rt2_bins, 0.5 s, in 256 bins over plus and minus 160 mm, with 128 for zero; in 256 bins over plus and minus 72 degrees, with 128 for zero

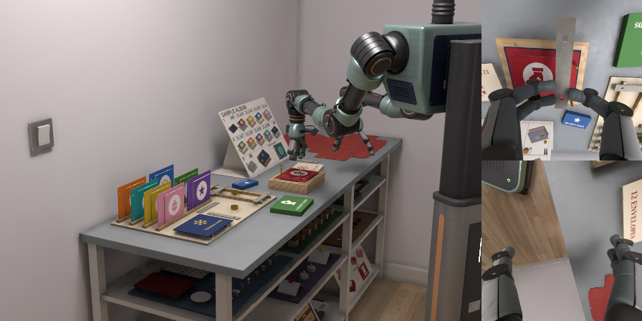R 610 -128 117, 1 -10 -99, 92 40 -3, 126, tips 0 -82 142, 12 80 144, -12 80 143. L 598 151 116, 0 0 -100, -57 82 0, 14, tips 0 16 130, 12 -15 130, -12 -15 130. Base. Camera -1345 1388 741, 86 -44 -26, -46 -89 0

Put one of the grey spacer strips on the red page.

0 128 128 128 128 128 128 0 128 128 128 128 128 128 128 128 128 141 158 118 128 128 129 255 128 128 128 128 128 128 128 128 128 128 128 128
